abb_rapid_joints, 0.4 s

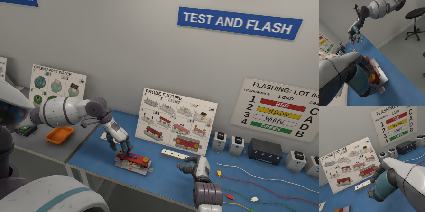R joints 16 47 2 128 50 -47 64, 610 -250 129, 25 75 -61, 95 -32 0, 11, tips 21 36 153, 23 81 155, 9 54 93. L joints 67 48 -53 120 80 -68 -28, 551 76 79, -1 -2 -100, -9 100 -2, 36, tips 21 -31 153, 34 -88 155, 9 -87 155. Torso joints 459. Camera 50 -398 858, 72 37 -59, 49 -87 4
T_ROB_R: MoveAbsJ [15.6,46.7,2.0,128.3,50.3,-47.1,64.5], vmax, fine, tool0;
T_ROB_R: g_MoveTo 11.3;
T_ROB_R: Set_thumb [21.4,35.5,153.5];
T_ROB_R: Set_index [23.3,80.5,154.5];
T_ROB_R: Set_middle [8.9,54.0,92.9];
T_ROB_L: MoveAbsJ [67.2,48.4,-53.3,119.7,80.3,-68.2,-28.1], vmax, fine, tool0;
T_ROB_L: g_MoveTo 36.0;
T_ROB_L: Set_thumb [20.7,-30.8,153.2];
T_ROB_L: Set_index [33.5,-87.7,154.8];
T_ROB_L: Set_middle [8.9,-86.7,154.6];
Set_torso [459.5];

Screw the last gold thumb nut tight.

T_ROB_R: MoveAbsJ [15.5,46.6,2.1,128.5,50.2,-47.2,64.6], vmax, fine, tool0;
T_ROB_R: g_MoveTo 11.2;
T_ROB_R: Set_thumb [21.3,35.3,153.4];
T_ROB_R: Set_index [23.2,80.7,154.5];
T_ROB_R: Set_middle [8.9,54.0,93.0];
T_ROB_L: MoveAbsJ [65.0,48.7,-52.7,124.0,69.6,-65.6,-11.7], vmax, fine, tool0;
T_ROB_L: g_MoveTo 33.5;
T_ROB_L: Set_thumb [21.7,-30.6,153.1];
T_ROB_L: Set_index [33.3,-84.0,154.4];
T_ROB_L: Set_middle [8.9,-84.7,154.6];
